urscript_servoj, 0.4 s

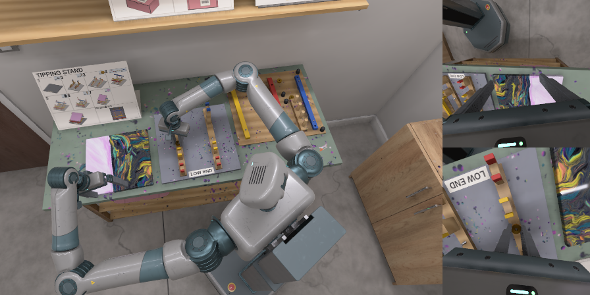R joints 101 13 -100 96 -81 82 -45, 573 26 52, 0 0 -100, 80 59 0, 25. L joints 66 64 -41 107 101 -109 20, 525 389 133, -1 -29 -96, 39 88 -27, 128. Torso joints 607. Base. Camera -43 283 1228, 35 -30 -89, -63 -77 1
servoj([1.7581, 0.2232, -1.7379, 1.6794, -1.4060, 1.4228, -0.7772]) # right
rq_move(205) # right
servoj([1.1535, 1.1153, -0.7095, 1.8649, 1.7692, -1.8955, 0.3520]) # left
rq_move(0) # left
set_torso([0.607])
set_base([0.000, 0.000, 0.0000])

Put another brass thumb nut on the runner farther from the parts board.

servoj([1.7565, 0.2241, -1.7387, 1.6815, -1.4069, 1.4212, -0.7770]) # right
rq_move(255) # right
servoj([1.3601, 1.0723, -0.9335, 1.8240, 1.7601, -1.8973, 0.3483]) # left
